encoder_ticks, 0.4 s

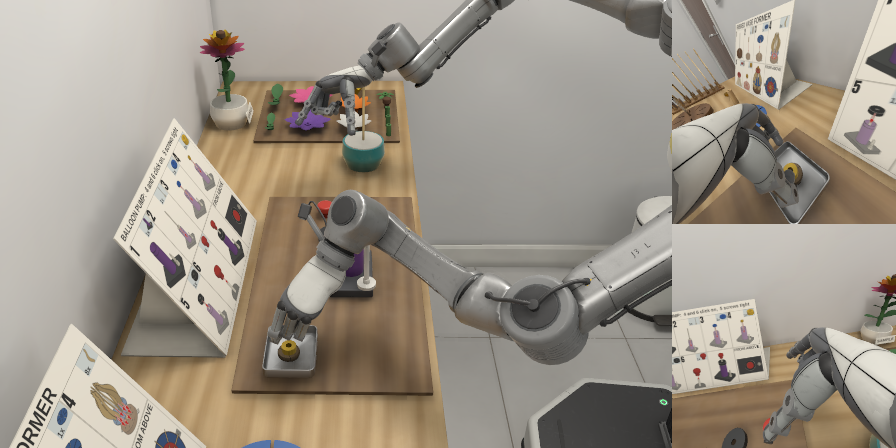R joints 78 67 -103 91 30 -9 128, 789 -257 213, 17 64 -75, 96 -26 0, 74, tips 9 -10 133, 17 112 134, 7 47 80, -11 43 71. L joints 49 28 -51 76 13 -92 124, 785 241 79, 32 -11 -94, -32 -95 0, 26, tips 15 -21 122, 17 -80 124, 7 -47 80, -11 -44 71. Torso joints 721. Base. Camera 569 1084 906, 12 -81 -58, -99 -14 -2
2940,2805,870,3078,2391,1942,3509,74,9,-10,133,17,112,134,7,47,80,-11,43,71,2602,2371,1467,2918,2201,998,3461,26,15,-21,122,17,-80,124,7,-47,80,-11,-44,71,721,0,0,2048

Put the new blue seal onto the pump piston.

2941,2806,870,3079,2391,1942,3509,73,8,-10,133,16,112,134,6,47,80,-11,43,71,2579,2377,1480,3012,2187,922,3472,31,15,-18,123,17,-84,125,7,-47,79,-11,-44,71,721,0,0,2048
